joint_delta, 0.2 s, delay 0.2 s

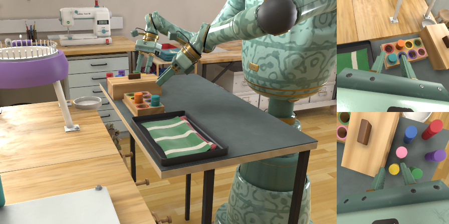R joints 19 31 -1 105 82 -119 22, 476 -335 79, 33 19 -93, 50 -87 0, 40. L joints 84 24 -106 107 47 -70 -79, 515 8 123, 65 -29 -70, -42 -91 -1, 39. Torso joints 413. Base. Camera 884 1049 427, -33 -87 -35, -94 35 1

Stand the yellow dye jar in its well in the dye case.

R491491499489474524476500 L505631479642465496499500 B500500500
